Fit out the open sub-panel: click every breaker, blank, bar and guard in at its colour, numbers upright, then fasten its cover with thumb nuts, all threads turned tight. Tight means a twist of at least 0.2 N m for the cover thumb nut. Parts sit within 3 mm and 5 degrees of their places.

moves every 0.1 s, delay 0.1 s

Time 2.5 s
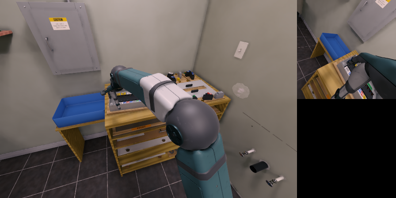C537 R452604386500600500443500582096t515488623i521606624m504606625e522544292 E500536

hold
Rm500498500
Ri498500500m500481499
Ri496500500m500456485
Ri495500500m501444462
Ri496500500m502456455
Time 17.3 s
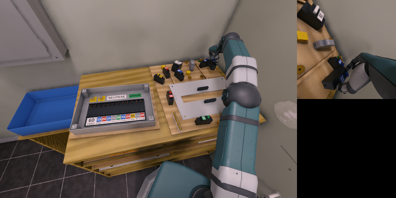C553 R611620429542590510477500597028t515517624i515574625m506544563e573573310 E529553

R442481482500492500500
R435491484500491500500
R434497486500491500500
R433500487499490500500
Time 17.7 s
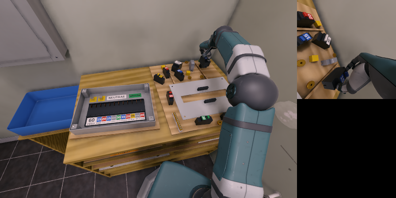C553 R588609421541590515466499594028t515517624i515574625m506544563e564556300 E529553

R432500487499490500500
R432500486499490500500
R433500487500490501500
R432500487500489500500
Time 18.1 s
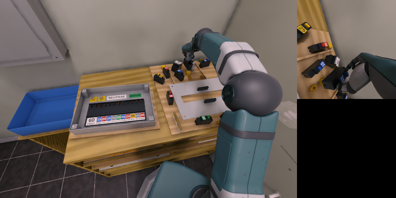C553 R560609415538590521452500588027t515517624i515574625m506544563e554549293 E529553

R432499486500489500500
R432500486499489500500
R432499486500489501500
R431500486500489500500
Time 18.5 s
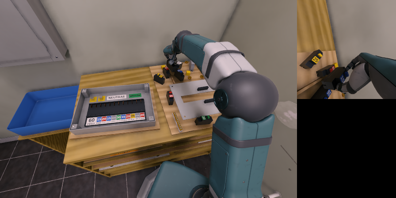C553 R536609410535590526440500580027t515517624i515574625m506544563e546546289 E529553

R432500486500489500500
R433501487500489500500t502511499i501490499m500501499
R432503486500489500500
R434510486500489500500
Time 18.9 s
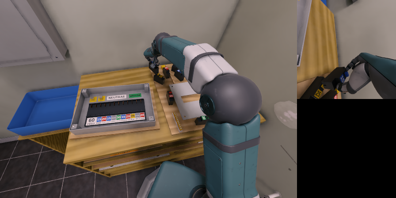C553 R504610404530590532427500568028t515517624i515574625m506544563e538547287 E529553

R440520487500491501500
R459537491500494501500
R479546495500497500500
R493541498
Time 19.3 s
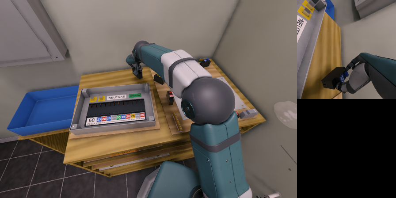C553 R481618400525590536418500558028t516517625i516575626m506545562e530550289 E529553

R497529499
R499518499
R500513499500500500500
R500506499
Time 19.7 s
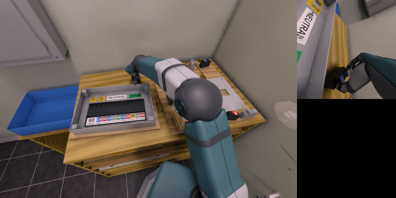C553 R479632399525590536418500557028t516517625i516575626m506545562e528554292 E529553

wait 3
R500501500t500505499i500495499
Rt500499500i500499500
Rt500498500i500502500
Rt500496500i500504500
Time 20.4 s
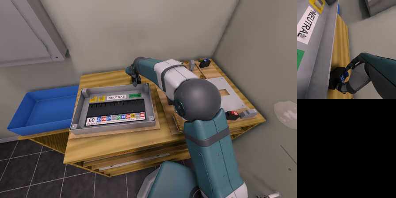C553 R479634399525590536418500557029t515516625i515575626m506545562e527554292 E529553

Rt500494500i500508500m500499503
Rm500499506
Rt500498500i500504500m500500507
Rm500500506
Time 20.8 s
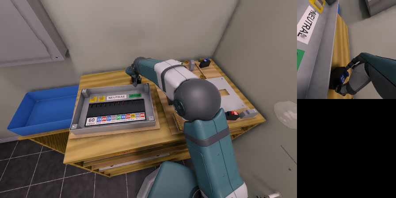C553 R479634399525590536418500557038t515510625i515583626m506544566e527554292 E529553

Ri500499500m500500506
hold
Rm500499503
hold
hold
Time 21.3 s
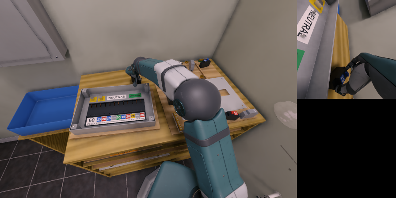C553 R479634399525590536418500557037t515511625i515582626m506544574e527554292 E529553

R500492500
R502482501500501500500t500494500i500507500
R513470505500504502500t500490500i500510500
R526464510500508503500
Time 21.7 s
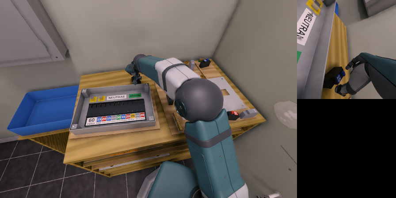C553 R479631399525590535418500557038t515510625i515583626m506543574e528553292 E529553

R544472516499513505500
R557486522499517507500
R564496525499519507500
R566500525500519508500
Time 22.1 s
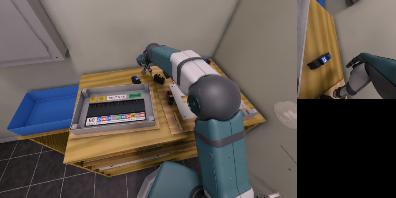C553 R498620407523593529432494573052t515501625i515592626m506543574e534550291 E529553

R566502524500519508500
R567503525501519508500
R567503525501518507500
R567502524501518507500
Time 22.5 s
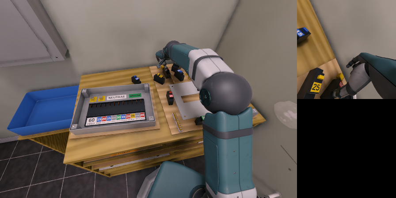C553 R525621417519595523456487589052t515501625i515592626m506543574e543552295 E529553

R567502524502518508500
R566503524502518508500
R566503524502517507500
R566503523503517507500
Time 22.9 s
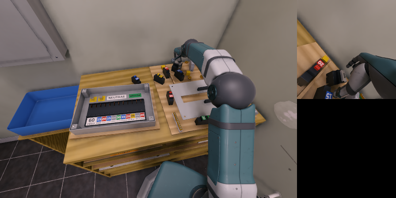C553 R552622427514597520482482597052t515501625i515592626m506543574e552557302 E529553

R564504521503516507500
R557506519503514506500
R542508515502510504500
R526509509502506502500
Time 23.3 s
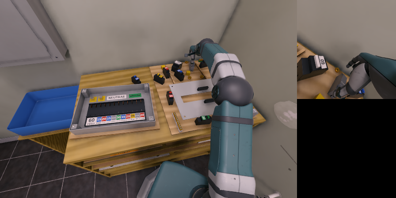C553 R577624436509597521506478597052t515501625i515592626m506543574e561567309 E529553

R512506503501503501500
hold
R501500500
hold
hold
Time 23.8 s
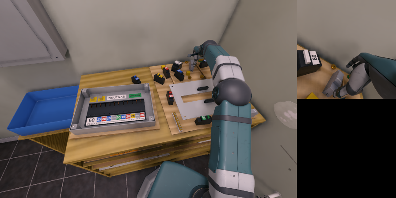C553 R581626438508597522510478597052t515501625i515592626m506543574e564571311 E529553

R500508500
R500517500
R500520500
R500517500
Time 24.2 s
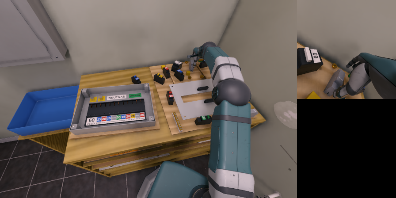C553 R581628438508597522510478597052t515501625i515592626m506543574e564572312 E529553

R500509500
R500503500
hold
R500500499t500504500i500496500
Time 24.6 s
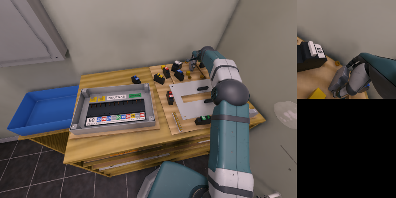C553 R581634438508597522510478597052t515501625i515592626m506543574e565573312 E529553

hold
Rt500504500
Rt500504500i500496500
Rt500504500i500496500
Rt500504500i500496500
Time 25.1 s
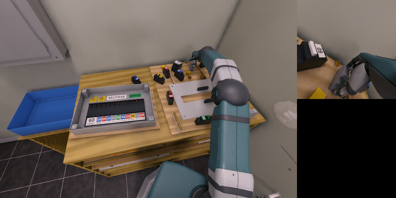C553 R581634438508597522510478597044t515506625i515587626m506543574e565573312 E529553

Rt500504500i500496500
Ri500496500
Rt500499500i500501500
Rt500504500i500496500
Rt500509500i500491500m500500497
Rt501513499i501487499
Rm500500497
Rt500514499i501487499m500500497
Rm500500497
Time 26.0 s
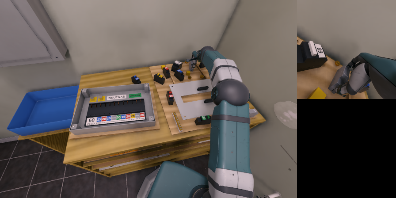C553 R581634438508597522510478597038t515510625i515582626m506543571e565573312 E529553

Rm500500497
Rt501514499m500500497
R500496500
R500490500m500500497
R500484500
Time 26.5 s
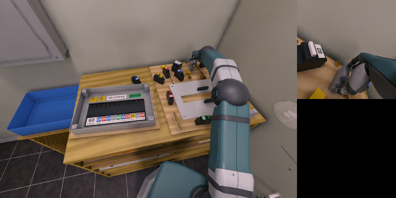C553 R581633438508597521510478597038t515510624i515582626m506543567e565573312 E529553

R500481500
R500485500m500501498
R500492500
hold
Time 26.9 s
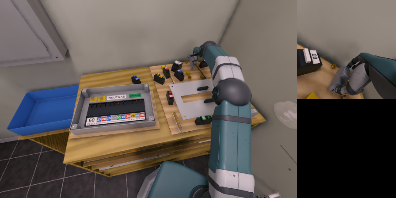C553 R581627438508597522510478597038t515510624i515582626m506544564e564572311 E529553

hold
hold
R499492499
R496482498500499500500
R483470494501497500500
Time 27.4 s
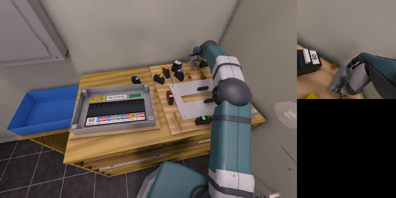C553 R581626438508597521510478597038t515510624i515582626m506544563e564571311 E529553

R468465489500495500500
R452472483500493500500
R441484479500492500500
R436493477500491500500
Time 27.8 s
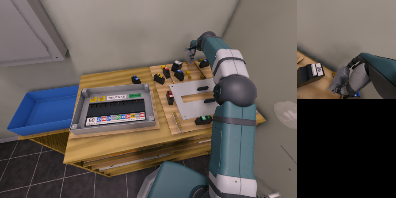C553 R572614435507597522505477597038t515510624i515582626m506544563e559562306 E529553

R434498477500490500500
R433500478499490500500
R432500478499490500500
R432500477500489500500
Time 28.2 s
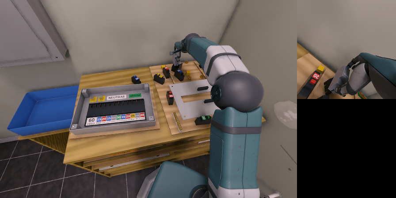C553 R542612424504597523490477597038t515510624i515582626m506544563e550553297 E529553

R433500477500489500500
R433500477499489500500
R432500477499489501500
R432500477500489501500
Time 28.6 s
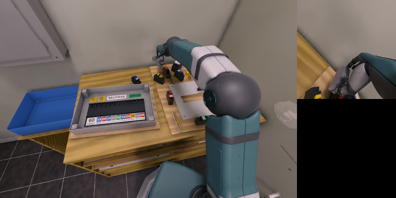C553 R514612414500597524474477594038t515510624i515582626m506544563e542549291 E529553

R432500477500489501500
R433500477500489500500
R433500476500489500500
R432500476500489500500
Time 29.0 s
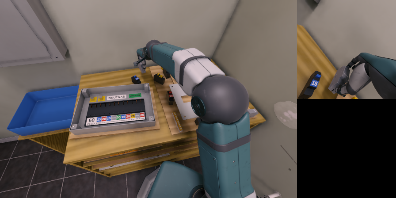C553 R490612406497597523461477589038t515510624i515582626m506544563e534548288 E529553

R433502477500489500500
R434509477500489500500
R439519478500490501500
R456535484500494501500
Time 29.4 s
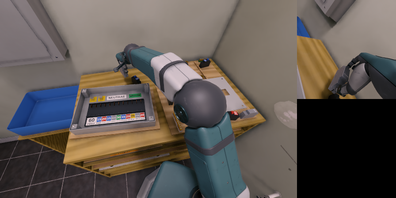C553 R462613396493597522447477582038t515510624i515582626m506544563e525551287 E529553

R476547491500497501500
R491544496
R497531498500499500500
R499519499
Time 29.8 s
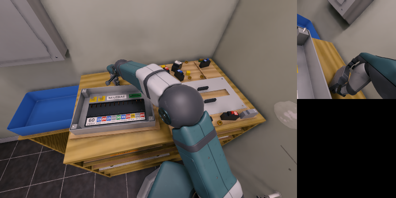C553 R446630391491597522441477577038t515510624i515582626m506544563e518557290 E529553

R500513500
R500507500
hold
hold
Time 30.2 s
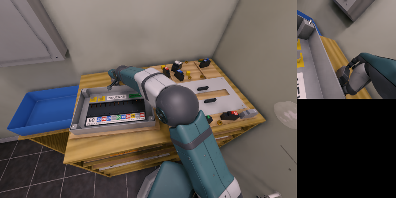C553 R446636391491597522440477577038t515510624i515582626m506544563e517559292 E529553

Rt501507500i501493500
Rt501500500i500499500
Rt500498500i500502500
Rt500496500i500504500
Rt500493500i500508500m500499503
Rt500493500m500500506
